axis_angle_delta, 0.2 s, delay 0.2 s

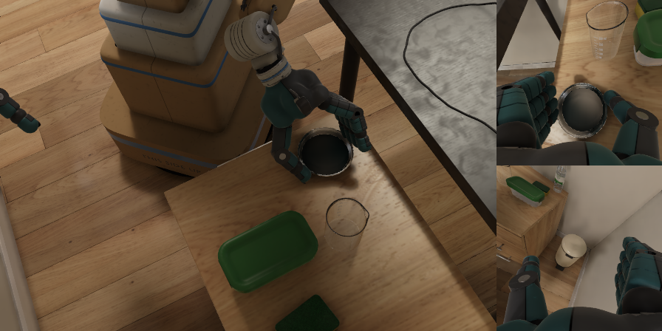R 613 -20 236, 56 62 -55, 83 -38 41, 156, tips 0 -96 181, 43 93 184, 14 93 184, -14 93 184, -43 93 184. L 365 520 45, 30 63 -71, 75 -62 -23, 94, tips 0 63 180, 43 -57 183, 14 -57 183, -14 -57 183, -43 -57 183. Camera 831 602 934, -39 -22 -89, -33 94 -9

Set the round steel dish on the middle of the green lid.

right position: 0.0 0.0 0.0
left position: 0.5 -0.3 2.3; rotation: -0.12 0.04 -0.99 1.0; gripper: 7.9; thumb: 0.0 -1.6 0.0; index: 0.0 0.7 0.0; middle: 0.0 0.7 0.0; ring: 0.0 0.7 0.0; little: 0.0 0.7 0.0
